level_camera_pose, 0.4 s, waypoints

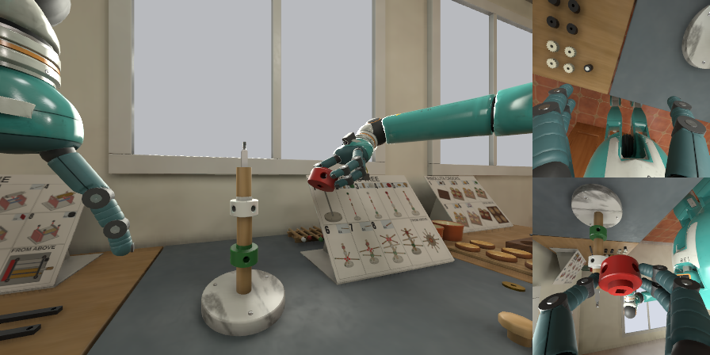R 130 0 387, -73 53 -43, 51 1 -86, 50, tips 0 -36 145, 12 31 146, -12 32 146. L -212 65 144, 0 100 0, 86 0 51, 126, tips 0 75 145, 12 -74 147, -12 -74 147. Base. Head -31 0. Camera 257, 0 0 100, 100 0 0
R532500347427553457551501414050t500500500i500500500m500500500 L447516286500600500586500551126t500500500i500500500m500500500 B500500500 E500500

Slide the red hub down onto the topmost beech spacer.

R502473345440570462554500416035t500525493i500481495m500479495
